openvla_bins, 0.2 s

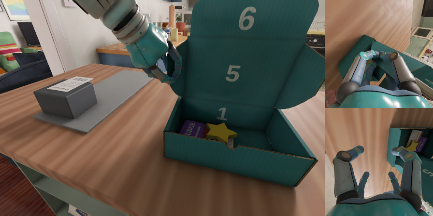R 349 -12 219, -27 78 56, -45 -61 65, 81, tips 0 -50 124, 45 0 124, 0 44 124, -45 0 124. L 21 -76 351, 53 44 73, 0 -86 52, 2, tips 0 7 123, 7 0 122, 0 -8 124, -7 0 122. Base. Head 20 31. Camera 1106, 0 -85 -52

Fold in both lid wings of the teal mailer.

112 121 138 128 128 128 202 128 128 128 128 128 128 128 128 128 128 128 128 130 129 126 128 115 119 0 128 128 128 128 128 128 128 128 128 128 128 128 128 128 128 128 128
